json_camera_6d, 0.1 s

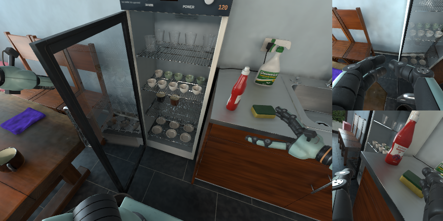R 418 63 608, -46 -41 79, 79 -60 15, 152, tips 0 -92 177, 15 90 178, -15 90 178. L -438 -105 562, 9 -8 99, 99 8 -8, 5, tips 0 14 177, 15 -13 178, -15 -13 178. Camera 898, 0 -74 -68
{"right": {"position": [0.418, 0.063, 0.608], "rotation": [-0.412, -0.688, -0.598, 0.787, -0.599, 0.147], "gripper": 0.152, "thumb": [0.000, -0.092, 0.177], "index": [0.015, 0.090, 0.178], "middle": [-0.015, 0.090, 0.178]}, "left": {"position": [-0.438, -0.105, 0.562], "rotation": [0.070, -0.993, -0.091, 0.994, 0.077, -0.082], "gripper": 0.005, "thumb": [0.000, 0.014, 0.177], "index": [0.015, -0.013, 0.178], "middle": [-0.015, -0.013, 0.178]}}

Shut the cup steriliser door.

{"right": {"position": [0.418, 0.063, 0.608], "rotation": [-0.412, -0.688, -0.598, 0.787, -0.599, 0.147], "gripper": 0.152, "thumb": [0.000, -0.092, 0.177], "index": [0.015, 0.090, 0.178], "middle": [-0.015, 0.090, 0.178]}, "left": {"position": [-0.414, -0.102, 0.554], "rotation": [0.069, -0.993, -0.091, 0.993, 0.078, -0.094], "gripper": 0.005, "thumb": [0.000, 0.015, 0.177], "index": [0.015, -0.013, 0.178], "middle": [-0.015, -0.013, 0.178]}}
